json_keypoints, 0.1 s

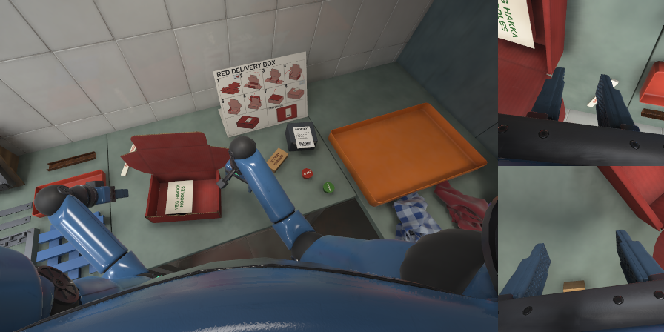R 450 -2 135, 2 5 -100, 57 82 6, 81. L 425 420 160, 42 -16 -89, 0 98 -17, 40. Base. Head -5 61. Camera 94 -5 888, 49 -4 -87, -8 -100 0
{"right": {"points": [447.2, -8.9, 254.9, 421.0, -43.6, 132.3, 479.0, 38.8, 138.0]}, "left": {"points": [374.2, 439.2, 267.5, 424.9, 449.6, 155.2, 424.7, 390.6, 165.6]}, "base": [0.0, 0.0, 0.000], "head": [-0.079, 1.061]}

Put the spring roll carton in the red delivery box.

{"right": {"points": [482.2, -59.9, 254.1, 447.1, -100.1, 134.2, 517.3, -20.2, 134.0]}, "left": {"points": [375.2, 439.7, 267.5, 425.8, 450.3, 155.1, 425.7, 391.2, 165.5]}, "base": [0.1, -0.1, 0.000]}
